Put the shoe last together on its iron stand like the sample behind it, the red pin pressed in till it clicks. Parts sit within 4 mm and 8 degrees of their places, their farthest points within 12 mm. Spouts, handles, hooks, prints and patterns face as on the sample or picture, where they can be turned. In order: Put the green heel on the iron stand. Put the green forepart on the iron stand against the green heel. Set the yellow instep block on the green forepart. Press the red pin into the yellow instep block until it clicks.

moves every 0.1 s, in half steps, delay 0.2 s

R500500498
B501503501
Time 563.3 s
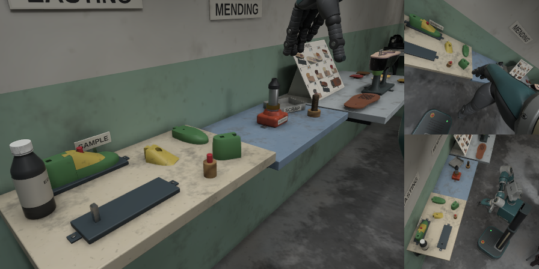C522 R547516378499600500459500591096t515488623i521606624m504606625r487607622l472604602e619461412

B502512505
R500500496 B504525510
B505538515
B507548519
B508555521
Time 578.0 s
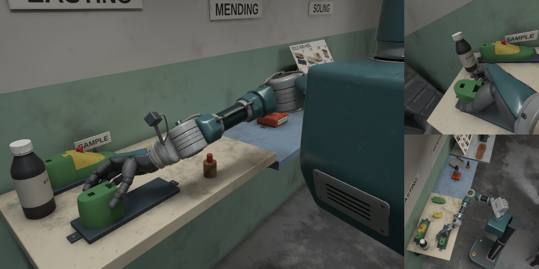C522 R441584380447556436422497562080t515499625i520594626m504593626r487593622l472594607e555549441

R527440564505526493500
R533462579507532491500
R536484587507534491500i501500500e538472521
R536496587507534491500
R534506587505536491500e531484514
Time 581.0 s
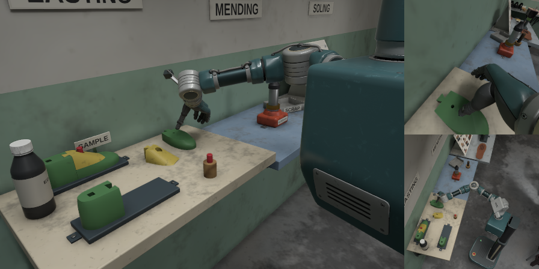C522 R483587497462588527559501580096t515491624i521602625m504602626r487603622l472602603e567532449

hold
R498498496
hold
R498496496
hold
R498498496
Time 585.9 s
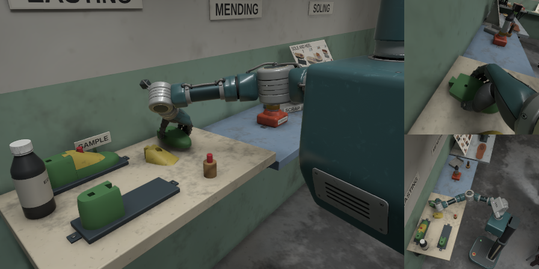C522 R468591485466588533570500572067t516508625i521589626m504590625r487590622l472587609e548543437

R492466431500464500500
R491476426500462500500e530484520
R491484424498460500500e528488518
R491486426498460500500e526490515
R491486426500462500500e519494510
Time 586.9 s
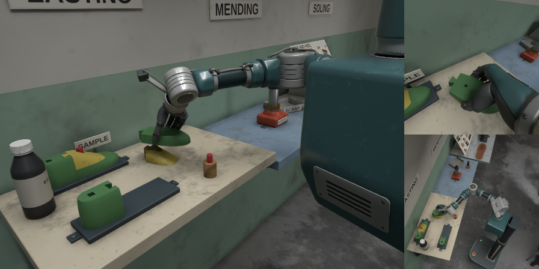C522 R463578449453588506513500599067t516508625i521589626m504590625r487590622l472587609e562535446

R489486426500460500500
R489486426500460500500
R489486428500462500500t500534493e502492502
R489486428500462500500e498492500
R489486426500460498500e494492499
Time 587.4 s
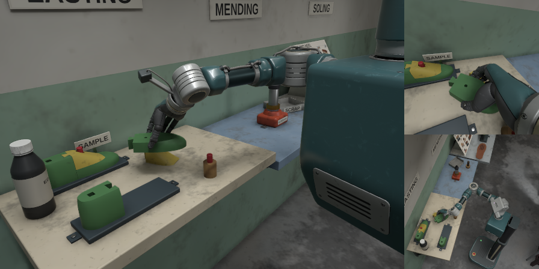C522 R461575430454588490478500598067t516508625i521589626m504590625r487590622l472587609e564535447

R489486426500460500500
R489486428500462500500
R489488426498462500500
R487488428500462500500
R488492432500464500500
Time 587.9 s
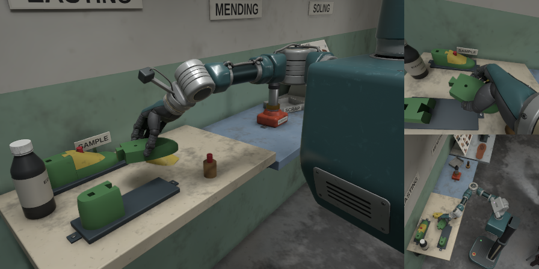C522 R458572411460588475446499584067t515508624i521589626m504590625r487590622l472587609e562533447

R491496440500468500500
R494500451500474500500e489496495
R496508467500484500500e492500497
R498512484500492500500e494504497
R499510492e498506500
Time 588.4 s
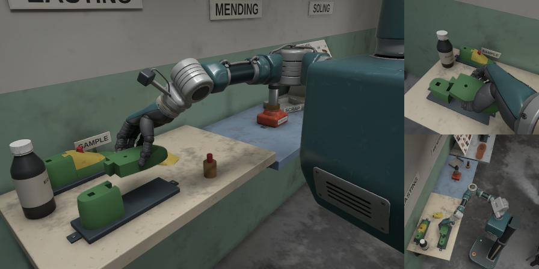C522 R456571396469588465425499566067t515508624i521589626m504590625r487590622l472587609e559533445

hold
hold
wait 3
R502500500
hold
hold
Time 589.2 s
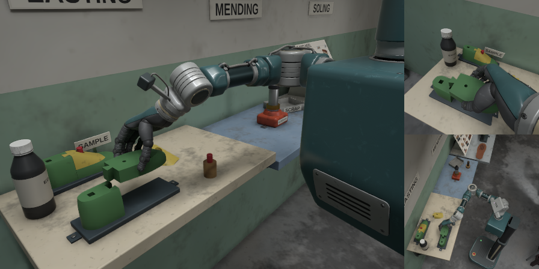C522 R456573395469588464423500564067t515508624i521589626m504590625r487590622l472587609e558534444

hold
R501500494502498498500
R501504492
R499508492504498498500
R499510494
R500506496502500498500
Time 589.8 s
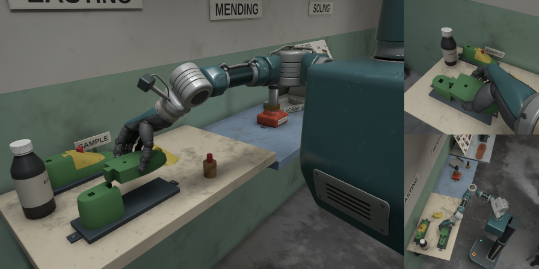C522 R456574394470589464423500564067t515508624i521589626m504590625r487590622l472587609e558534444

hold
hold
hold
R500502500
R500510500
R500518500
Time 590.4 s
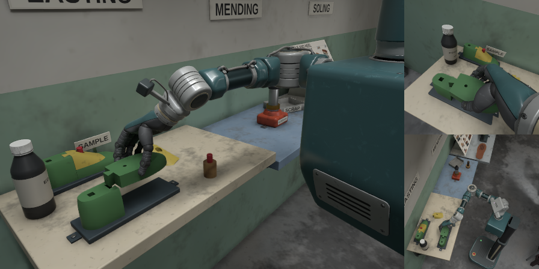C522 R456576394471589465423500563067t515508624i521589626m504590625r487590622l472587609e557534444

R500524498
R500530496
R500536496
R500538498e498516498
R500538498
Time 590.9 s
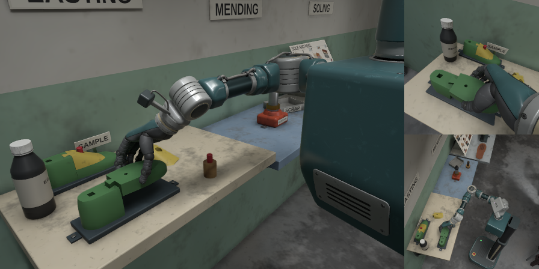C522 R455582394471589466423500563067t515508624i521589626m504590625r487590622l472587609e557538444

R500534498
R500532496
R500526498
R500518498
hold
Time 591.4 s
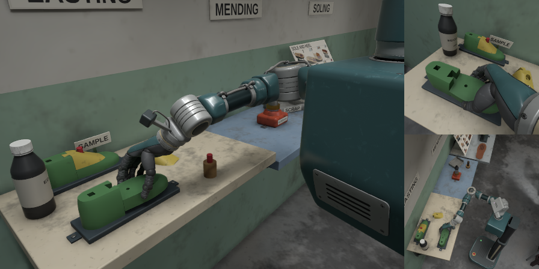C522 R455591394471589465423500563067t515508624i521589626m504590625r487590622l472587609e557543443

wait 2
Rt501526497i500487500m500492499r500496500
Rt500509500i500495500m500497500r500499500
Rt500499500i500501500m500501500r500501500l500501500
Rt500499500r500502500
Rt500499500i500502500m500502500r500502500l500502500
R500498498t500499500i500502500m500503500r500503500
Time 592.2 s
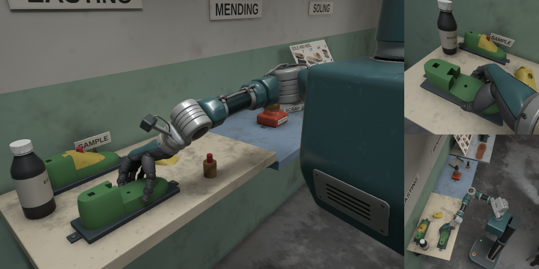C522 R455593394471589466423500563070t515506624i521590625m504591626r487590622l472588609e557545443

R500490498t500494500i500506500m500506500r500506500l500505499
R502480500t500488500i500511500m500510500r500509500l500510496
R503462508500506500500t500487500i500510500m500512500r500512500l500511495
R504450519500512500500i500505500m500508500r500508500l500509496e505466507
R504450535500522500500i500501500m500502500r500503500
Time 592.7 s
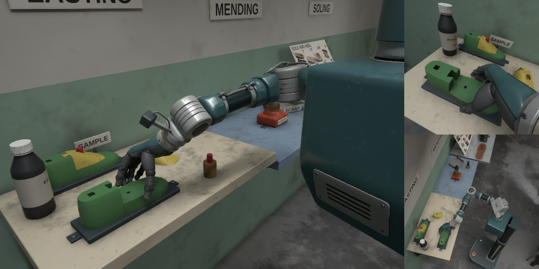C522 R455590394471589466423500564089t515496625i521600626m504600626r487599622l472595607e557544443

R506462549500532498500m500498500r500499500
R507476559500538498500
R507486561502538500500
R507494561502538500500m500499500
R507494561500538500500
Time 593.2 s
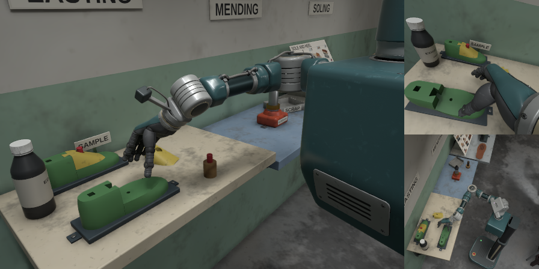C522 R456581406464589474441500581096t515491624i521602625m504603626r487603622l472601604e559537444

R507496561500538500500e500494500
R509496561500540500500e500492500
R507496559502540500500e494492497
R507496559502538498500
R505494559500538498500
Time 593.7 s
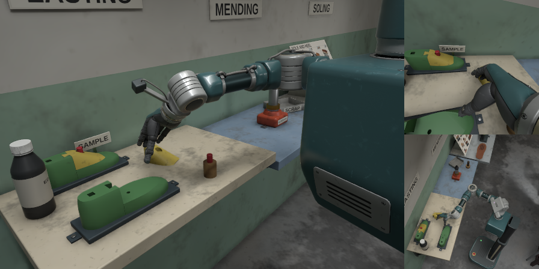C522 R458579424457589487472501596096t515491624i521602626m504603626r487603622l472601604e560536445

R507494561500538500500
R507496559500538500500
R505498559500538500500
R505500557500538500500e481496490
R505506555502536498500
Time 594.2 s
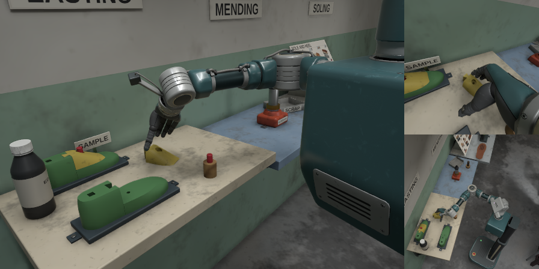C522 R460578441455590502506501600096t515491624i521602626m504603626r487603622l472601604e558536444

R504516547502530498500
R502524536500524500500
R502528520500514500500
R501524506
R500514498
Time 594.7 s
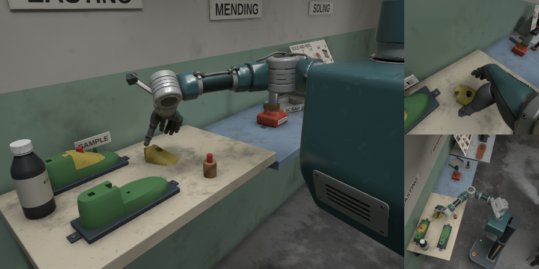C522 R460582454458590514533501594096t515491624i521602626m504603626r487603622l472601604e554537441

hold
hold
hold
R500506498500502500500t500504501i500497500m500496500r500496500l500498501
R498514498i500497500
R496528498502500502500i500498500l500498501
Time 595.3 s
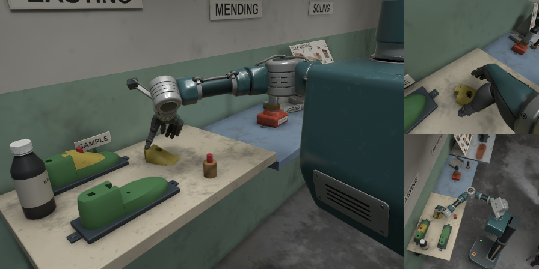C522 R460585454458590514533501594096t515491624i521602626m504603626r487603622l472601604e553539441

R494536499502500502500t500502500i500502499
R494542501i500504498
R494540499i500506498l500502499e489518491
R496530500t500505501m500499500e491510493
R498520498t500500499i500507498l499500500
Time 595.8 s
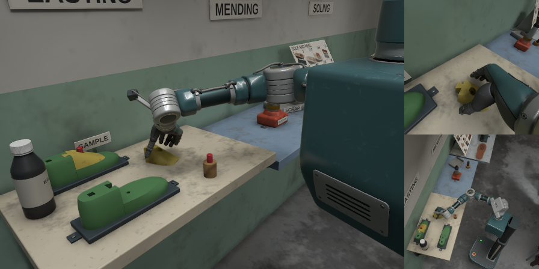C522 R459593455458589515534501594087t515495625i521595627m504599626r487600622l473599605e552544440

Rt500499500i500504499l500498501
R500502498i500503498
Rr500499500
hold
Rt500503500i500500499m500497500r500497500l500498501
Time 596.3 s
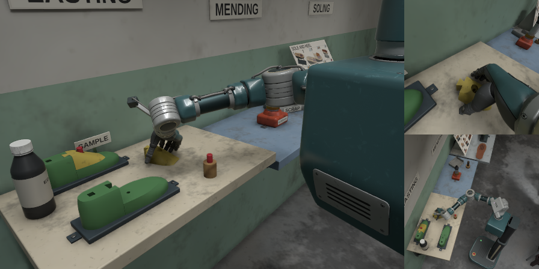C522 R459597455458589515534501594088t515495625i521597627m504598626r487600622l472599605e552545439

Rt500509500i500506499m500492500r500492500l500493503
Rt500511500i500509498m500489500r500489500l500492503
Rt500510500m500489500r500489500l500491503
Rt500510500m500488500r500488500l500490501
Rt500510500m500488500r500488500l500487501
Rt500509500m500488500r500488500l500488500
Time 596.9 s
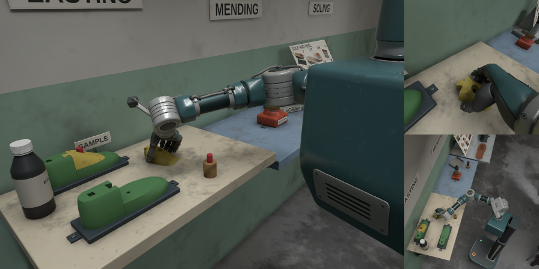C522 R459597455458589515534501594074t515505625i521602625m504587626r487588622l473590609e552545439

Rt500510499i500492502m500499499r500505500l500507500
Rt500524497i500485503m500497498r500508499
Rt500535493i500480503m501494497
R500498498t500528495m501489498r501499500
R500490496t499525494i500488499m501479496r501492500l500496500
